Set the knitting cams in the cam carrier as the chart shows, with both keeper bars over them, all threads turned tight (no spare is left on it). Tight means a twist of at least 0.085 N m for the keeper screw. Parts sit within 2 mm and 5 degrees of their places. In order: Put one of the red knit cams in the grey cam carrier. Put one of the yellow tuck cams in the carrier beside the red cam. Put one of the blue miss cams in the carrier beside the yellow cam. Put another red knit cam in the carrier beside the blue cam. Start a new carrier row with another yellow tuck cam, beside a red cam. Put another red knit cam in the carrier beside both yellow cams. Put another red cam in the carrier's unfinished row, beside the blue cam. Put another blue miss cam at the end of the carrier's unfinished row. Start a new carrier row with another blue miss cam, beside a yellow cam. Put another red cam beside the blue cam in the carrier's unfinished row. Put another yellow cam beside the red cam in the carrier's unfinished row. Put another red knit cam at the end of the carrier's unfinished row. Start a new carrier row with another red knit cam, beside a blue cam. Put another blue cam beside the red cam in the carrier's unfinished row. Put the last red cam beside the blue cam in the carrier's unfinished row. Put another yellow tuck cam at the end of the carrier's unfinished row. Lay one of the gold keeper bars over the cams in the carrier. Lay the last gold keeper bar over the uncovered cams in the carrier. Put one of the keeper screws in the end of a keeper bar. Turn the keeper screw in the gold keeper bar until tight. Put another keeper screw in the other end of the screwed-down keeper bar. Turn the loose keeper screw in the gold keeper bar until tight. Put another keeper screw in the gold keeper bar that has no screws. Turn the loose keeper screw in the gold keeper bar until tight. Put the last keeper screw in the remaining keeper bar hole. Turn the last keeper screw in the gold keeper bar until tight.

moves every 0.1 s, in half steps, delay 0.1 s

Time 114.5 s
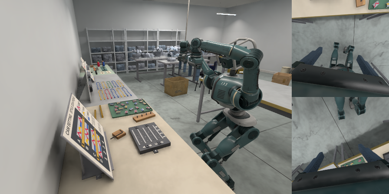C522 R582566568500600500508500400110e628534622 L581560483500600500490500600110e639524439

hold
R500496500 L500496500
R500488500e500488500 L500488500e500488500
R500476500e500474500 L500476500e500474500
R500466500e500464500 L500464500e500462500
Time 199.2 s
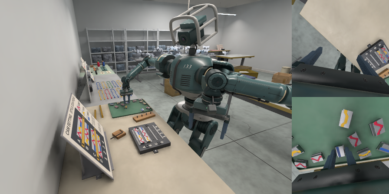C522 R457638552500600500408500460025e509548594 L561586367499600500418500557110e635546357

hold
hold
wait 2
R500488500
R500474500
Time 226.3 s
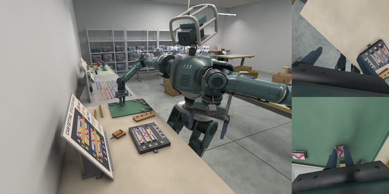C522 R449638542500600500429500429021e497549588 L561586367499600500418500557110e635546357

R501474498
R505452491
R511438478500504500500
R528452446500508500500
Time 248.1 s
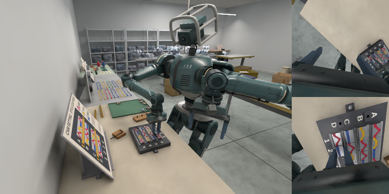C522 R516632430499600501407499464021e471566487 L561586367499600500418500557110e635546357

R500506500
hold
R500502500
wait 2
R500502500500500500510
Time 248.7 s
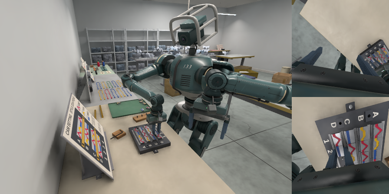C522 R516633430499600501407499464021e471566487 L561586367499600500418500557110e635546357

R500502500500500500505
hold
hold
R500494500
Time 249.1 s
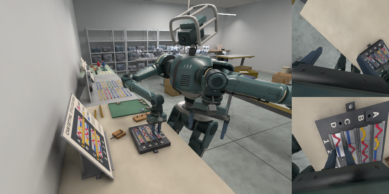C522 R516634430499600501407499464026e471566487 L561586367499600500418500557110e635546357

R500484500
R497476503
R494472513500498500500
R482478536500490500500
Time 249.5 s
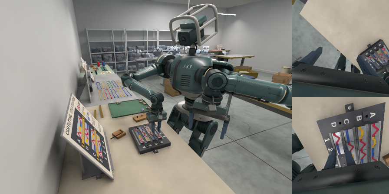C522 R516630430499600500407499464026e470565488 L561586367499600500418500557110e635546357

R463488566500482500500
R448498592500476500508
R439502608500472500500
R437500614500470500500
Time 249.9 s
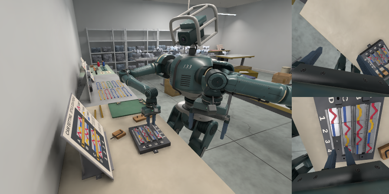C522 R505628449499600500415499448034e462560509 L561586367499600500418499557110e635546357

R436500616500470500500
R438500616502470501500e504472647
R441502620502470501500e520466648
R445500621502470501500
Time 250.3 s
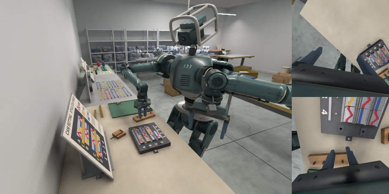C522 R493627471499600500427499432034e461556533 L561586367499600500418499557110e635546357

R447500622502470501500
R453500623502470501500
R458500625502470501500
R466500628502470501500
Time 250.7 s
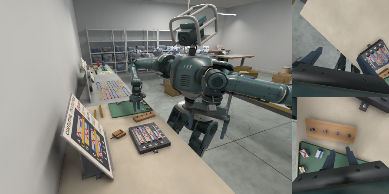C522 R483627498500600500444500417034e474551566 L561586367499600500418499557110e635546357

R474500630502470501500
R483502633502470501500
R491502634502470501500
R502500633502470501500e644488556
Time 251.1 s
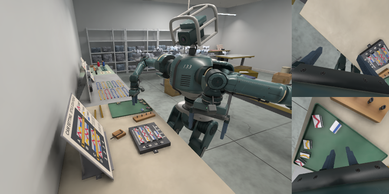C522 R478628530500600499466499406034e509548595 L561586367499600500418499557110e635546357

R515500632502470501500e647486540
R527500629502470501500e637482520
R536500628502470501500e626468506
R537506609502472501500e601474495
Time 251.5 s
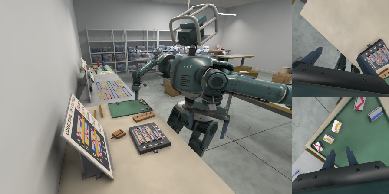C522 R482628555500600499485499401034e532545600 L561586367499600500418499557110e635546357

R534518583502478501500
R523526552503486499500
R509526524
R502520507
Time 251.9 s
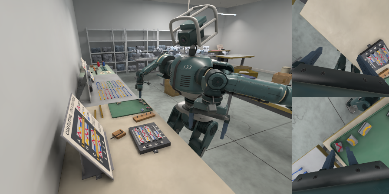C522 R488632571500600500499500400034e548541599 L561586367499600500418499557110e635546357

hold
hold
hold
R500510500500498500500
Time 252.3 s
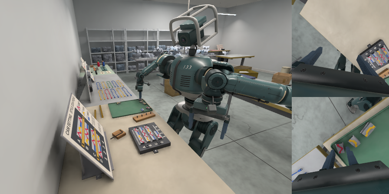C522 R488633571500600500499500400034e547541599 L561586367499600500418500557110e635546357

R499518502
R499522502e495514503
R500520500e495510503
R500514500e493502502
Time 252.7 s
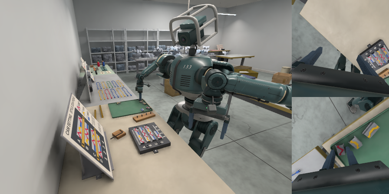C522 R488638571500600500500500400034e545543600 L561586367499600500418500557110e635546357

Re497500501
hold
R500500500500498500478
hold
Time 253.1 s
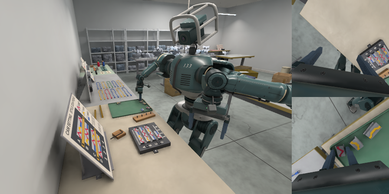C522 R488638571500600500500500400034e545543600 L561586367499600500418500557110e635545357

hold
hold
hold
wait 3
R500488500
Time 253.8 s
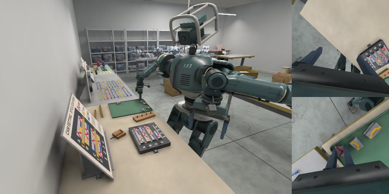C522 R488638571500600500501500400021e545543600 L561586367499600500418500557110e635545357

R501472498
R497452491500504500500e520488498
R488440479500508500500e511496497
R474454445500514500500e473506504
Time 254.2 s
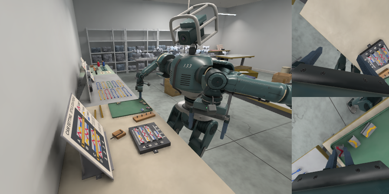C522 R488632570500600500500500400021e547541599 L561586367499600500418500557110e635545357

R461478409500522500500e423518508
R455492382500530500500e385526504
R462498367498534499500e364530491
R475500361498534499500e355526475
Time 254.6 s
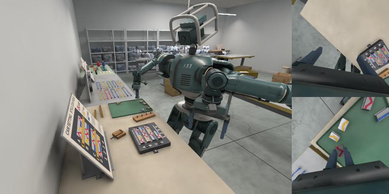C522 R481626553500600500484500401021e533544600 L561586367499600500418500557110e635545357

R486500358498534499500e352516457
R501500357497536501500
R513498359497536501500
R528500360498536499500
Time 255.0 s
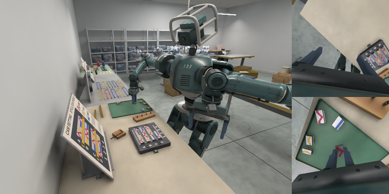C522 R477626522500600500459500409021e500549590 L561586367499600500418500557110e635546357

R536500360498536499500e369506374
R545500365498536499500e387506357
R552498370498536499500
R562500371499534497500
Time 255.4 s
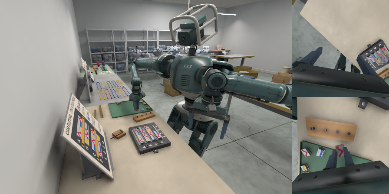C522 R484626492499600500437500423021e472551563 L561586367500600500418500557110e635546357

R566500372499534497500
R568500373500536500500
R567500375500536500500e493522337
R568500379498534499500
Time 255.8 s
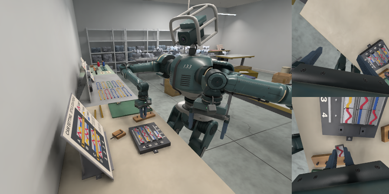C522 R498626464499600501419500441021e461557527 L561586367500600500418500557110e635546357

R564498389498532499500
R549502417498524499500
R530508447498514499500
R513512475498508499500
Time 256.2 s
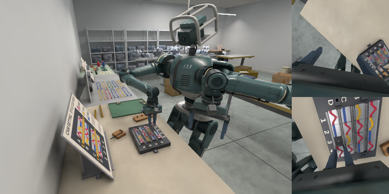C522 R512626442499600501408499461021e465561499 L561586367499600500418500557110e635546357

R503512492
R498508499
hold
R499500502
